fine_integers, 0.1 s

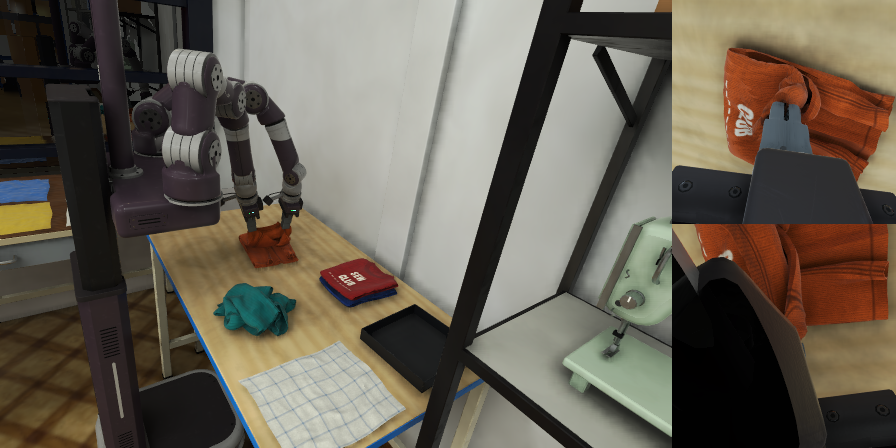R 326 84 110, 24 24 -94, -13 -95 -28, 3. L 458 84 97, 5 28 -96, -16 -95 -28, 2. Base. Camera -178 -1069 711, 55 73 -41, 82 -56 11
32637,8444,10959,-28503,2393,-3235,280,45812,8360,9747,-28491,2353,-395,229,0,0,0

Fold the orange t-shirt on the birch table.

32346,6711,9577,-27801,2556,-3242,28,45577,6805,8615,-27811,2257,-495,70,2,-5,-1
